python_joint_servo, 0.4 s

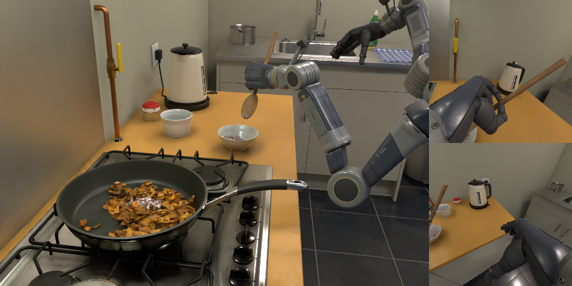R joints -59 90 59 99 -50 -98 -12, 531 -18 241, 6 52 -85, 100 -6 3, 96, tips 15 -12 123, 21 106 124, 4 106 125, -13 107 122, -28 104 102. L joints 43 41 -26 103 33 -64 51, 618 289 191, 64 -55 -54, -75 -61 -27, 0, tips 18 -35 106, 19 -54 108, 7 -45 63, -10 -42 56, -22 -41 51. Torso joints 544. Camera -284 1121 529, 73 -54 -41, -59 -81 1
right.servo_j([-1.024, 1.579, 1.032, 1.724, -0.866, -1.707, -0.211])
right.gripper.move(0.096)
right.move_thumb(0.015, -0.012, 0.123)
right.move_index(0.021, 0.106, 0.124)
right.move_middle(0.004, 0.106, 0.125)
right.move_ring(-0.013, 0.107, 0.122)
right.move_little(-0.028, 0.104, 0.102)
left.servo_j([0.748, 0.716, -0.459, 1.801, 0.580, -1.116, 0.886])
left.gripper.move(0.000)
left.move_thumb(0.018, -0.035, 0.106)
left.move_index(0.019, -0.054, 0.108)
left.move_middle(0.007, -0.045, 0.063)
left.move_ring(-0.010, -0.042, 0.056)
left.move_little(-0.022, -0.041, 0.051)
torso.move(0.544)

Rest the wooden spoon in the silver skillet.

left.servo_j([0.750, 0.703, -0.435, 1.799, 0.613, -1.101, 0.905])
left.move_thumb(0.020, -0.054, 0.094)
left.move_index(0.023, -0.035, 0.094)
left.move_middle(0.007, -0.044, 0.063)
left.move_ring(-0.010, -0.042, 0.057)
left.move_little(-0.021, -0.041, 0.051)
